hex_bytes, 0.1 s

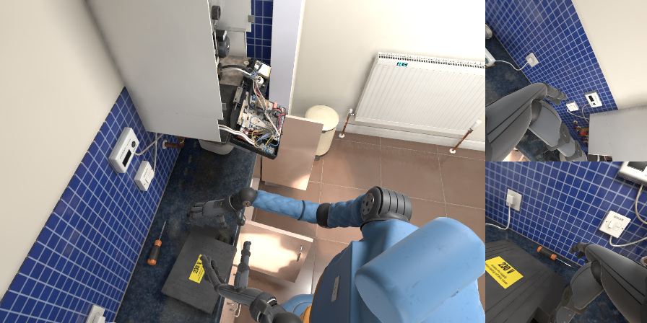R -177 1182 480, -29 93 -24, -95 -26 16, 96, tips 17 -34 108, 31 127 109, 6 128 110, -20 128 107. L -68 783 242, -18 1 98, 88 -44 17, 96, tips 17 13 122, 29 -106 124, 6 -107 125, -18 -107 121. Camera 1302, -3 84 55, 100 4 0

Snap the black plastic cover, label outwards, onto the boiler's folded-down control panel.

7FD83888D84B7BB7D6000800800800800800800800800800800800800800800800800800800000800800800800800800800800800800800800
